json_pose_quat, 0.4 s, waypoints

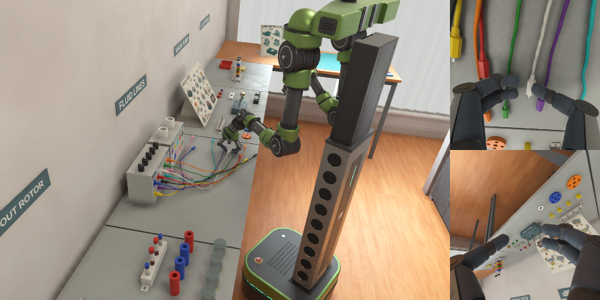R 398 -339 1087, 47 6 -88, 17 97 16, 47, tips 0 -33 130, 12 32 131, -12 31 130. L 445 114 859, 1 -4 -100, 87 49 -1, 17, tips 0 18 129, 12 -16 130, -12 -16 130. Base. Camera -547 1418 1895, 52 -67 -53, -76 -65 7
{"right": {"position": [0.398, -0.339, 1.087], "rotation": [0.237, 0.101, 0.965, 0.056], "gripper": 0.047, "thumb": [0.000, -0.033, 0.130], "index": [0.012, 0.032, 0.131], "middle": [-0.012, 0.031, 0.130]}, "left": {"position": [0.445, 0.114, 0.859], "rotation": [0.012, 0.506, 0.862, -0.015], "gripper": 0.017, "thumb": [0.000, 0.018, 0.129], "index": [0.012, -0.016, 0.130], "middle": [-0.012, -0.016, 0.130]}, "base": [0.000, 0.000, 0.000]}

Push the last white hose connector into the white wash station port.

{"right": {"position": [0.399, -0.339, 1.087], "thumb": [0.000, -0.033, 0.129], "middle": [-0.012, 0.032, 0.130]}, "left": {"position": [0.451, 0.116, 0.849], "rotation": [0.056, 0.503, 0.862, -0.022], "thumb": [0.000, 0.017, 0.130], "index": [0.012, -0.017, 0.130], "middle": [-0.012, -0.017, 0.130]}}
